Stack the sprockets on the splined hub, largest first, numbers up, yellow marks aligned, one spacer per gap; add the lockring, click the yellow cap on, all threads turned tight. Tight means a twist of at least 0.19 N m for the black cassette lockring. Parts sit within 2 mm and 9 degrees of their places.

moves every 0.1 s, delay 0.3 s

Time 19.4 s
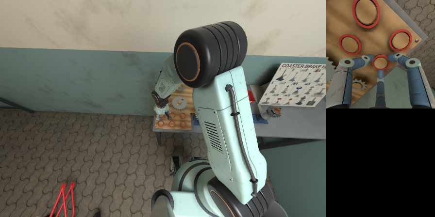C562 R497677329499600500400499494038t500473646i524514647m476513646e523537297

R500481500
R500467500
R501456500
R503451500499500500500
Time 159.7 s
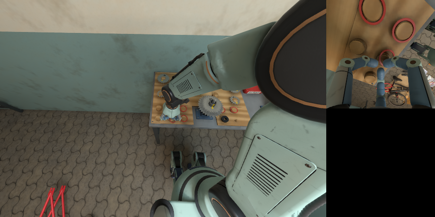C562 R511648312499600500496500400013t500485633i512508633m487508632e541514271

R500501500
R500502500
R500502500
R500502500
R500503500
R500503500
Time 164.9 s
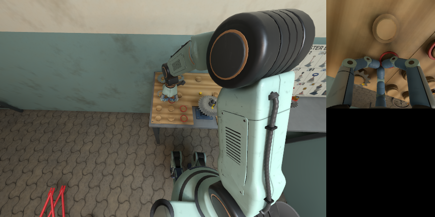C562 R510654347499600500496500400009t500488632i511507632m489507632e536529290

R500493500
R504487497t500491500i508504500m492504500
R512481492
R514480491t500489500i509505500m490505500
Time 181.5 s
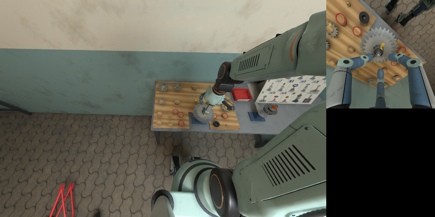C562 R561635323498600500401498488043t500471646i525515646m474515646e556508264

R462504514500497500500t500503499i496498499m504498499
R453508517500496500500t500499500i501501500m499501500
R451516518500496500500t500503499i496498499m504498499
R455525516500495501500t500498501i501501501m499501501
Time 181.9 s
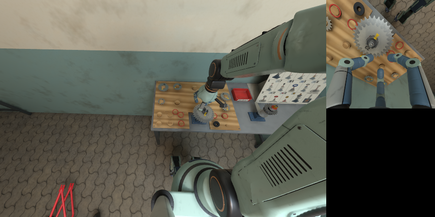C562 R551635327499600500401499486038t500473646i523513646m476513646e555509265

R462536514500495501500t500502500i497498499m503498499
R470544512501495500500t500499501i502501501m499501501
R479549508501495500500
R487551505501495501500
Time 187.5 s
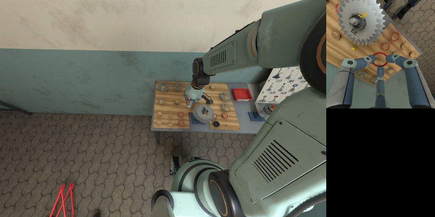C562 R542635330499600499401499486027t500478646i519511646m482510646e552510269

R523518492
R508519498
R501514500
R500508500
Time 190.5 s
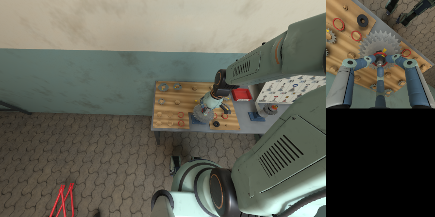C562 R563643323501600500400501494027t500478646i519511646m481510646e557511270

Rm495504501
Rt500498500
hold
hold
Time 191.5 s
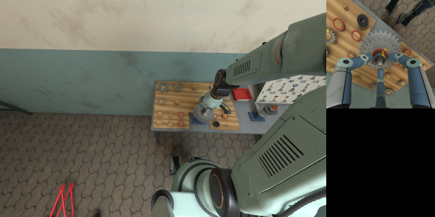C562 R563642323501600500400501494046t500468647i527516647m473516647e557511269

R469494536500505500500
R464499541500505501500
R462502542500505501500
R462503542500505501500
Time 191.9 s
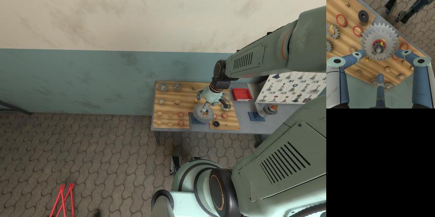C562 R558635328501600500400501496079t500452647i541524647m459524647e555510268

R463504542501505501500
R464506542501506501500
R464507542501506501500
R464509542501505501500
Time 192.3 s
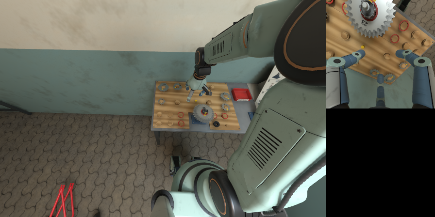C562 R541635346501600499400501504080t500452647i541524647m458524647e550516280

R464512541501505501500
R464515541501505500500
R465518539501505500500
R467523537501506501500
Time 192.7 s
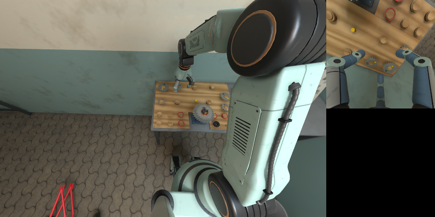C562 R526638364500600499401500512080t500452647i541524647m458524647e543527294

R469529535501506501500
R475538530501505501500
R480543524502505501500
R488539514
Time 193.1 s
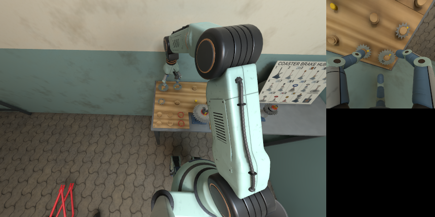C562 R510645380500600499402501520080t500452647i541524647m458524647e534543307

R496531506501502501500
R500522502
R501514501501500500500
R500507500
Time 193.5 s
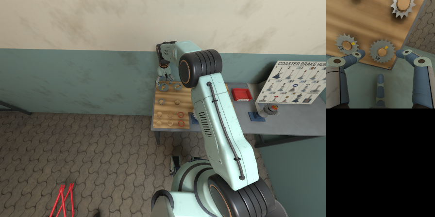C563 R501662390500600500404500526080t500452647i541524647m458524647e528563316

hold
hold
hold
R499505498
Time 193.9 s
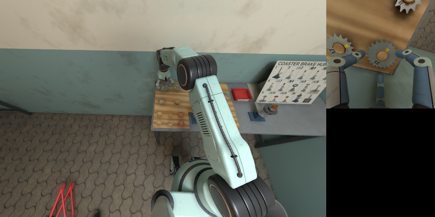C562 R501669391500600500404500527080t500452647i541524647m458524647e528567318

R498510496
R498511497
R499509499
R500506500
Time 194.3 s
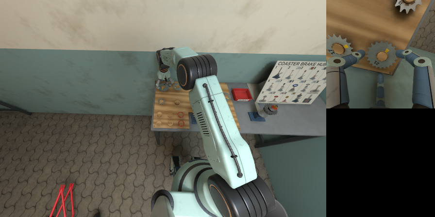C562 R500670390500600500404500527080t500452647i541524647m458524647e528567318

hold
hold
Rt500506500m505497500
Rt500502500i498499500m502499500
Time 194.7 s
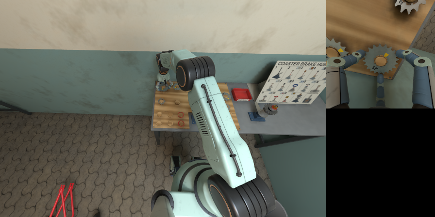C562 R500673390500600500404500527080t500452647i541524647m458524647e527569318

Rt500505499i493496499m507496499
hold
Rt500505500i491495499m507496499
Rt500505500i493496499m506497499
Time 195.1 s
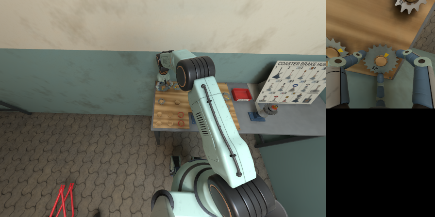C562 R500673390500600500404500527077t500455647i541524647m460523647e527568318

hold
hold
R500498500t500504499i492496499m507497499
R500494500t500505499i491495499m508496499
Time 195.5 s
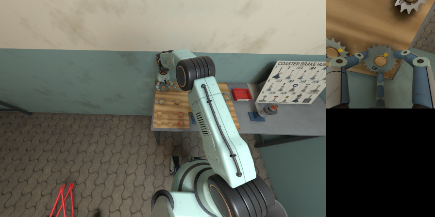C562 R500673390500600500404500527069t500458646i538521646m463521646e527568318

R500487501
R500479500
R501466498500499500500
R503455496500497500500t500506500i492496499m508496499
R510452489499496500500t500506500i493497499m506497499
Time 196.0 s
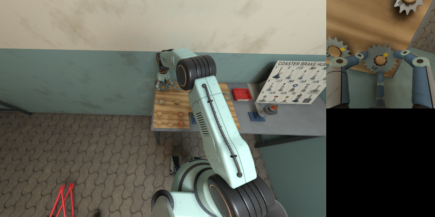C562 R500671390500600500404500527069t500458646i538521647m463520646e527567317

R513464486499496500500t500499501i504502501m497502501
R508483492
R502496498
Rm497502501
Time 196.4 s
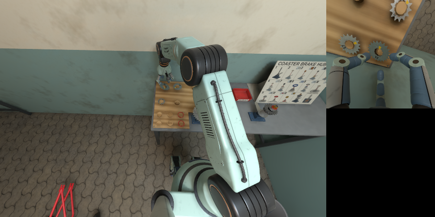C562 R502653388500600501403499524048t500466646i527515645m473515645e530554313

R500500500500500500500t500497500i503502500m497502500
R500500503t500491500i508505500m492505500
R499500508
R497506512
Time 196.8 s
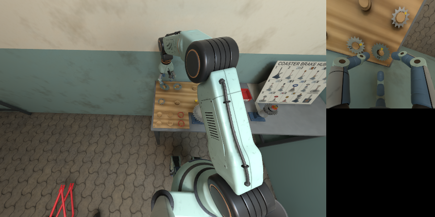C563 R504649385499600500402499522058t500463646i532518646m468518646e531550311

R497513513500501500500
R498522510500505500500
R499531507500511500500
R499532503500511500500
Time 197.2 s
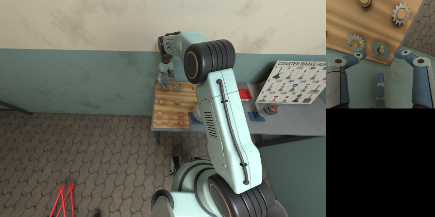C562 R503650388499600500402499522074t500455646i539522646m461523646e531553313

R499527501500506500500
R499519500
R500513500
R500507500
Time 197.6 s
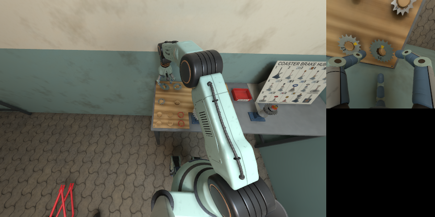C562 R503661391500600499406500533076t500454646i540523646m460523646e529563317

hold
hold
hold
R500501500501501500500
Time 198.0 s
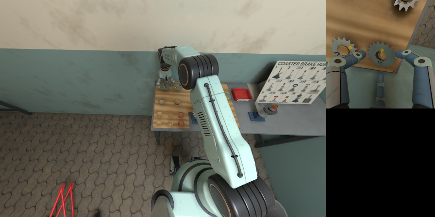C562 R503667392500600500406500535076t500454646i540523646m460523646e529567318

R501502500
R501505500
R501509500
R501510500
R501508500
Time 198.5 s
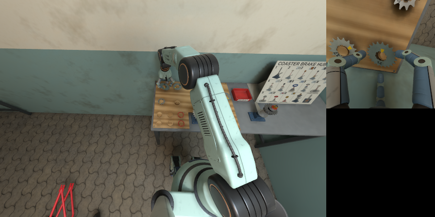C562 R503668392500600501406499535076t500454646i540523646m460523646e529566318

R501505500
R500503501
hold
R500500500t500505500i496498500m504497500
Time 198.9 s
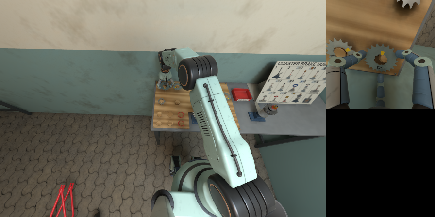C562 R503672392500600501406499535076t500454646i541523646m460523646e529568318

hold
hold
R500501500t500505500i496498500m500500501
Ri496498500
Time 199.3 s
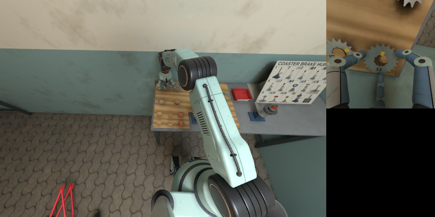C562 R503672392499600500406499535076t500455646i541523646m461523646e529569319

Rm500501500
Rm504498499
Rt500504499i493496499m508496498
hold
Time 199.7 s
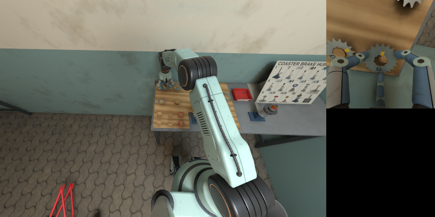C562 R503672392499600501406499535069t500461646i538522646m462521647e529569319

hold
R500499500t500506499i491495499m509495499
R500495500
R500487500m510495499
R500479500m510495498
R501466498
R504455495
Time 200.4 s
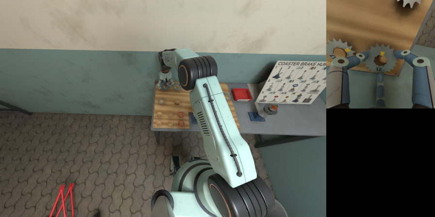C562 R503671392499600500406499535069t500461646i538522647m462521647e529568318

R510453488
R517458481
R523464473
R527471468
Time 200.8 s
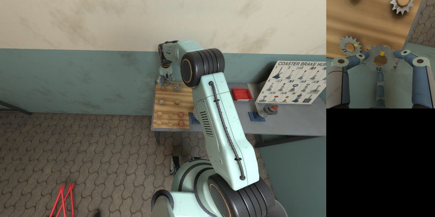C562 R504657391499600501406499535069t500460647i538521647m462521647e530559315

R530478465
R532483463499501500500
R533487462
R533489461
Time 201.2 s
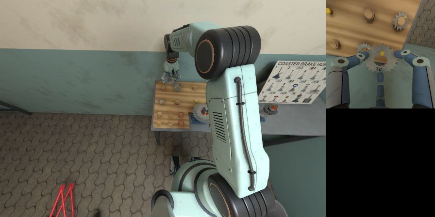C562 R513642380499600501406499535069t500460647i539521647m462521647e537540305

R533492460
R534494460
R534496460
R534497460
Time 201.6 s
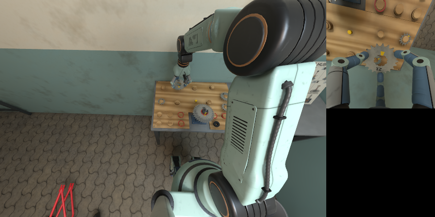C562 R527635364499600501407498536069t500460647i539521647m462521647e544525292

R534498460
R533498461
R533499461
R533501461
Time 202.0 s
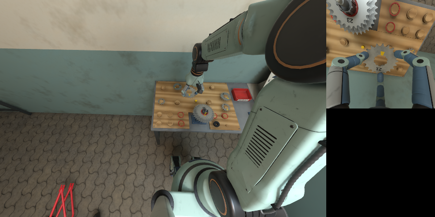C562 R542633347499600501407498536069t500460647i539521647m462521647e551515279

R530507464
R525513470500501499500
R515517483
R505518494
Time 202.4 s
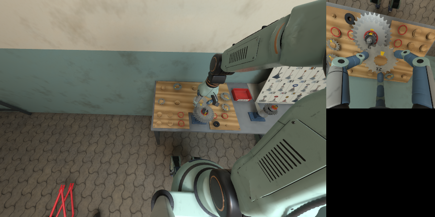C562 R556633330499600501407498536069t500460647i539521647m462521647e555510267

R500513500
R500507501
hold
hold
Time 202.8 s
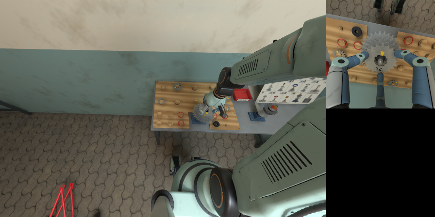C562 R563640322499600502407499537069t500460647i539521647m462521647e557509266

hold
R500500500499500501500
R500501501
hold
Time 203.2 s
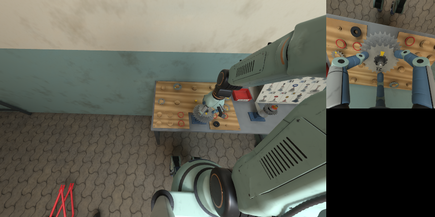C562 R564642322500600501407499537069t500460647i539521647m462521647e557510268

R500501501500499500500
R500501500
hold
hold
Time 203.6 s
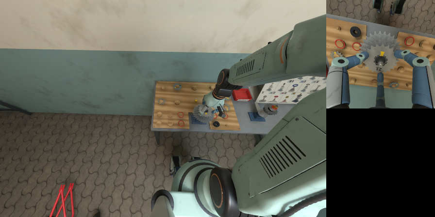C562 R564642322499600500407499537069t500460647i539521647m462521647e557510269

R500501500
R500503500
R500505501
R500506500
R500505500
R500505500
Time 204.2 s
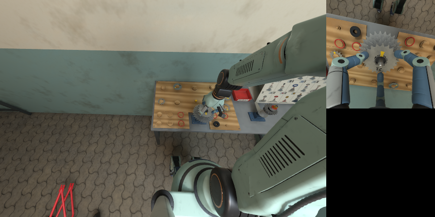C562 R564643322499600500407499536069t500460647i539521647m462521647e558511270

R500505500
R500504500
R500503500t500506499m509495498
Rt500501499i495498499m505498499
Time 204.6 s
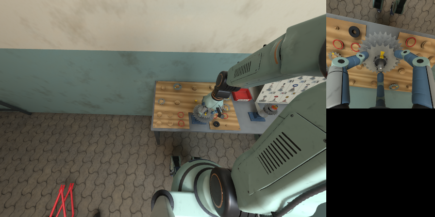C562 R564645322499600500407499536069t500460647i539521647m462521647e558512272

Rt500495500i500501500m499501500
Rt500493500i502502500m497502500
Rt500492501i502503500m496503500
Rt500496500
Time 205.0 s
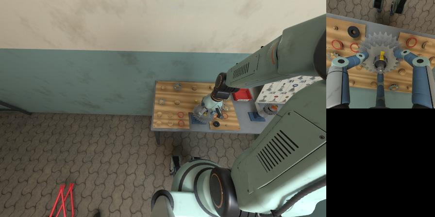C562 R564647322499600500407499536069t500460647i539521647m462521647e558512273

Ri501501500
hold
hold
hold
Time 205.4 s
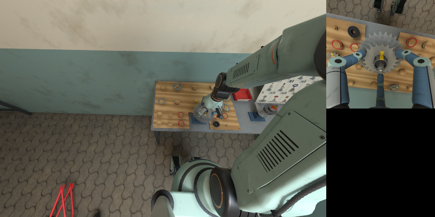C562 R564647322499600500407499536078t500453647i540524647m459523647e558512273

R500494500
R500487500t500506500i495497500m505497500
R500479500t500512500i490494500m510494500
R505475501500498500500t500512500i490494500m510494500
R523478505500493500500t500512500i489494500m511494500
R541486509500488500500t500510500i490494500m511494500
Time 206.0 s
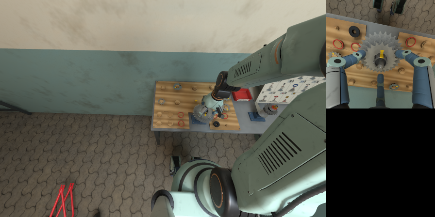C562 R564644322499600500407499536077t500454647i540523647m459523647e558511270

R550500510499487500500t500504499i495497498m505497498
R549515510499487499500t500504500i496498500m504498500
R538532508500487499500t500502499i497498499m503498499
R525546505500486499500t500506499i493496498m507496498
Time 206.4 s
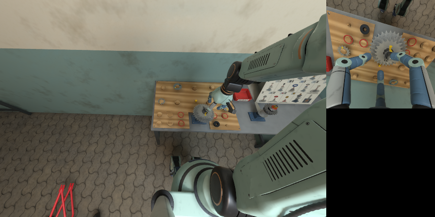C562 R573635325498600501404498527048t500469647i528516647m472516647e560509266

R513553503500486499500t500501500i499499500m501499500
R504555501501487499500t500503500i496498499m504498499
R500546500501491499500t500499501i501500501m500500501
R499534499t500499501i502501501m498501501
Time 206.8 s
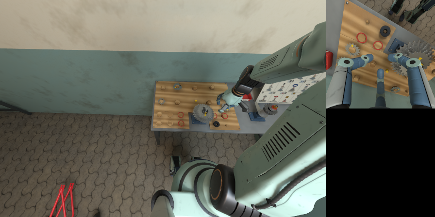C562 R589647328498600500400498508037t500473646i523513646m477513646e568516278

R499522500
R499514500500499500500m498501501
R499507500
hold
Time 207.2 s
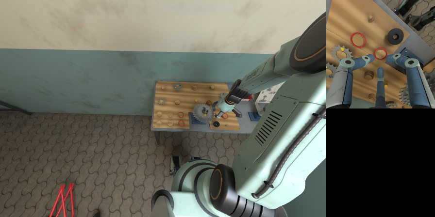C562 R591666328499600500400499494034t500474646i521512646m479512646e574526291

hold
hold
R501505500
R501510500
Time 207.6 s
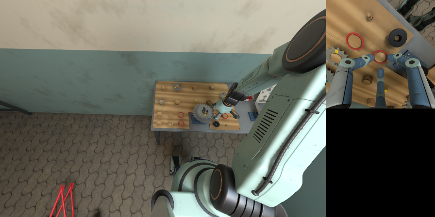C562 R591670328499600500400499493037t500473647i523513646m477513647e575529294

R501511500
R500510500501500499500
hold
R499502500500500500500
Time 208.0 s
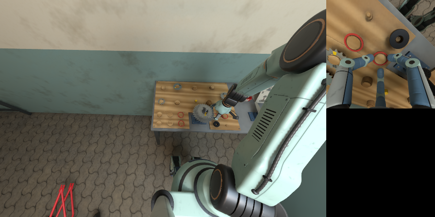C562 R591673328499600500400499494037t500473647i523513646m477513647e575530295

R500500500
Rt500511500i491495500m510495500
Rt500504499i497498499m504498499
Rt500504500i497498500m504498500
Rt500503499i496498499m505497498
